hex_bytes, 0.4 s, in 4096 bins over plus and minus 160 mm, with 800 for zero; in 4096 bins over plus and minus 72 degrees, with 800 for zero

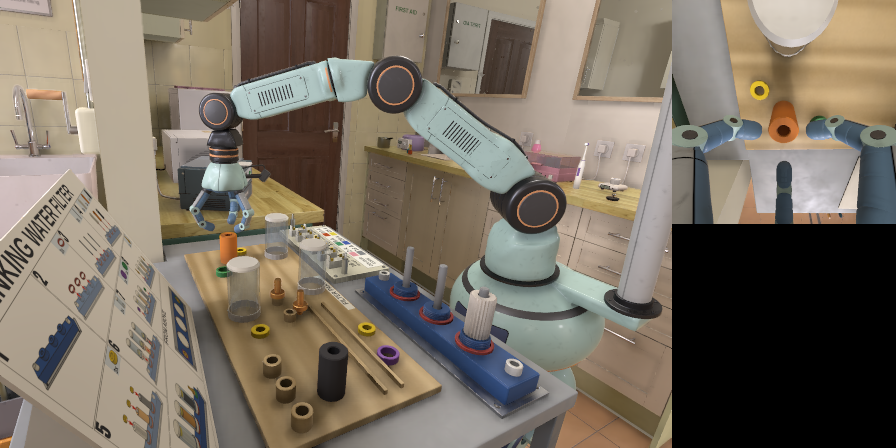R -229 287 806, 1 100 0, -2 0 -100, 52, tips 0 -34 135, 29 17 135, -29 17 135. Base. Camera 382, 2 31 95, 100 -6 0

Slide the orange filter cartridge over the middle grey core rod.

81D7EE94D800800800A5D80081F7F37E57E47F28217ED7F4800800800
